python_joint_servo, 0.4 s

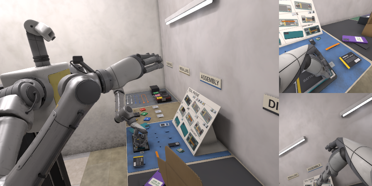R joints 14 59 19 129 -103 40 -113, 508 -223 552, 36 90 -24, 88 -24 41, 104, tips 9 -10 133, 25 112 135, 7 113 135, -11 113 131. L joints 42 60 -97 121 -7 -36 120, 437 111 28, -17 -46 -87, -98 17 11, 0, tips 18 -42 123, 19 -61 125, 7 -47 73, -11 -45 65. Torso joints 833. Base. Camera 512 -777 628, -3 96 -28, 99 0 -13
right.servo_j([0.236, 1.038, 0.324, 2.258, -1.796, 0.699, -1.970])
right.gripper.move(0.104)
right.move_thumb(0.009, -0.010, 0.133)
right.move_index(0.025, 0.112, 0.135)
right.move_middle(0.007, 0.113, 0.135)
right.move_ring(-0.011, 0.113, 0.131)
left.servo_j([0.726, 1.045, -1.695, 2.112, -0.125, -0.632, 2.101])
left.gripper.move(0.000)
left.move_thumb(0.018, -0.042, 0.123)
left.move_index(0.019, -0.061, 0.125)
left.move_middle(0.007, -0.047, 0.073)
left.move_ring(-0.011, -0.045, 0.065)
torso.move(0.833)
base.move(0.000, 0.000, 0.000)

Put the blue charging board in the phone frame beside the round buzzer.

right.servo_j([0.236, 1.037, 0.323, 2.258, -1.797, 0.698, -1.971])
left.servo_j([0.599, 0.998, -1.617, 2.149, -0.229, -0.866, 2.257])
left.move_thumb(0.019, -0.048, 0.121)
left.move_index(0.020, -0.054, 0.122)
